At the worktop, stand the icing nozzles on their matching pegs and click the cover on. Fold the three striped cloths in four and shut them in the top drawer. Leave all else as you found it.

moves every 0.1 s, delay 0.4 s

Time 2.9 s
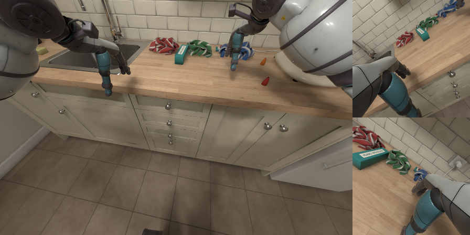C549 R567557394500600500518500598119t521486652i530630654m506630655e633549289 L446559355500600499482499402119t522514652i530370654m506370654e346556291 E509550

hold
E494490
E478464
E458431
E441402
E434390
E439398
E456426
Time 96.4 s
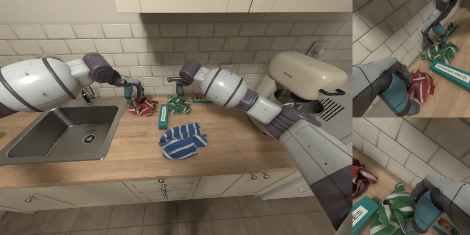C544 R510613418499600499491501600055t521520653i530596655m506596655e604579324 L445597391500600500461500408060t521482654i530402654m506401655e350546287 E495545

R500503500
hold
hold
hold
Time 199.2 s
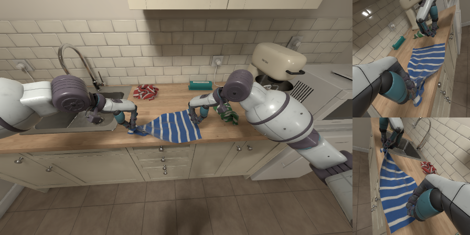C544 R527601356500600500424500565000t520552653i530566654m506564655e636595287 L449600346500600500434500425000t520450654i530440654m505437654e336533263 E495545

hold
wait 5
R500504500t501498500i500502500m500503501 L500501500
R499509501t501482502i501518502m500512501 L500502500
R498514501t501468502i502531502m500537503 L501504499e502497502
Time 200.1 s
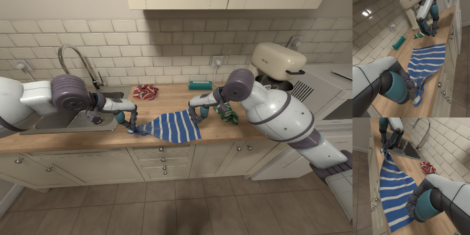C544 R527601355500600500425500566000t520551652i530565655m506563654e636595287 L449600346500600500434500425000t520450654i530440654m505437654e336533263 E495545

R497516502t500463500i500533500m500537500 L501505500
R497516502t500474499i499525498 L501505500
R498517502499500499500m500511498 L501506500
R498516502 L501505500
R498515501 L501505500
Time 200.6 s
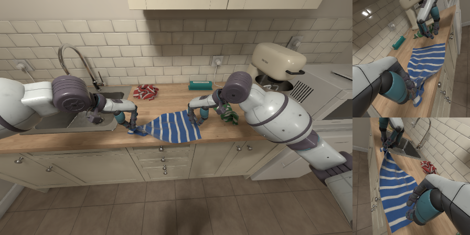C544 R526605356500600500425500566035t521530655i532587657m506586657e635597286 L449601346500600500434500425000t520450654i530440654m505437654e337533263 E495545

R498514500t501500500i500499500 L501506499
R499513501 L501505500
R499514500 L501505500
R499514500 L502505500
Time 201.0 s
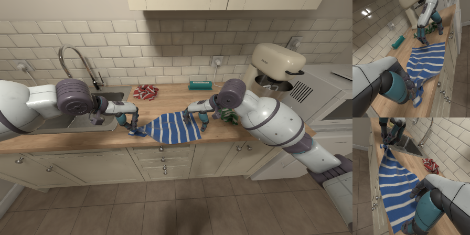C544 R526612357501600499425502566073t521511653i530605655m506604655e634600284 L449604346500600500434500425000t520450654i530440654m505437654e337534264 E495545

R500513501 L502506500
R500512501 L502506500
R500512500 L502506500
R500511499 L502505500
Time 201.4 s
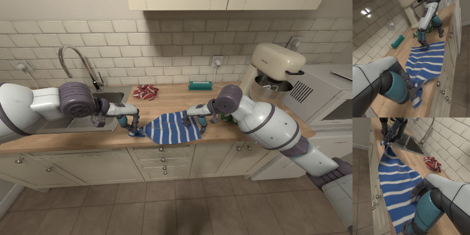C544 R525618357501600499425502566072t521511653i530604655m506604655e634602283 L449606346500600500434500425000t520450654i530440654m505437654e337535265 E495545

R500509500 L501505500
R500508500 L501504500
R500507500 L501503500
R500505500 L501503500
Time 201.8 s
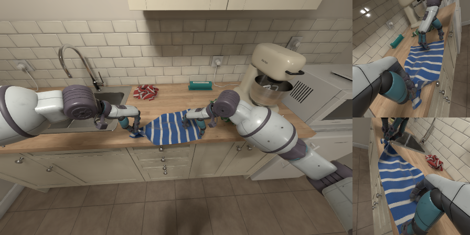C544 R525623357501600499425502566072t521511653i530604655m506604655e634603281 L450608346500600500434500425000t520450654i530440654m505437654e337536265 E495545

hold
Ri499501500
L500500501
hold
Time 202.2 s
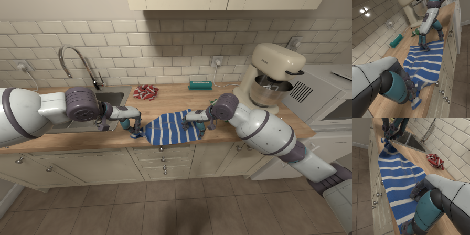C544 R525626357501600499425501566072t521511653i530604655m506604654e634604280 L451610346500600500434500425000t520450654i530440654m505437654e338537266 E495545

hold
Ri500501500m500501501
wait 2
Ri500501500
Rt500503500i500498500m500499500
Rt500506500i500494500m500495500
Rt500509500i500491500m500491500
Rt500511500i500488500m500488500
Rt500511500i500488500m500488500
